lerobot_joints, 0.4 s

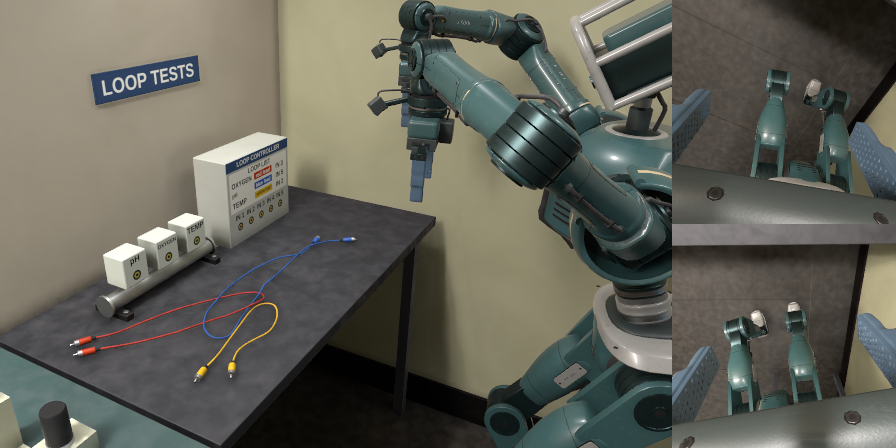R joints 140 28 -117 81 -48 98 -134, 455 -155 1222, 0 0 -100, 0 -100 0, 110. L joints 134 40 -103 104 -54 98 -118, 384 161 1182, 0 0 -100, 0 -100 0, 110. Torso joints 390. Base. Camera 285 1096 1524, 24 -88 -42, -96 -27 2
{"right_j1.pos": 140.1, "right_j2.pos": 27.7, "right_j3.pos": -116.7, "right_j4.pos": 81.2, "right_j5.pos": -47.6, "right_j6.pos": 97.6, "right_j7.pos": -134.0, "right_grip.pos": 100, "left_j1.pos": 134.1, "left_j2.pos": 40.3, "left_j3.pos": -103.0, "left_j4.pos": 103.7, "left_j5.pos": -54.1, "left_j6.pos": 98.2, "left_j7.pos": -117.8, "left_grip.pos": 100, "t1.pos": 390.0, "forward.pos": 0.0, "left.pos": 0.0, "turn_left.pos": 0.0}

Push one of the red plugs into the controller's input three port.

{"right_j1.pos": 139.7, "right_j2.pos": 27.4, "right_j3.pos": -116.8, "right_j4.pos": 80.6, "right_j5.pos": -47.7, "right_j6.pos": 97.7, "right_j7.pos": -134.4, "right_grip.pos": 100, "left_j1.pos": 133.8, "left_j2.pos": 40.1, "left_j3.pos": -103.2, "left_j4.pos": 103.2, "left_j5.pos": -54.2, "left_j6.pos": 98.2, "left_j7.pos": -118.1, "left_grip.pos": 100, "t1.pos": 390.0, "forward.pos": 7.3, "left.pos": 0.5, "turn_left.pos": -0.5}
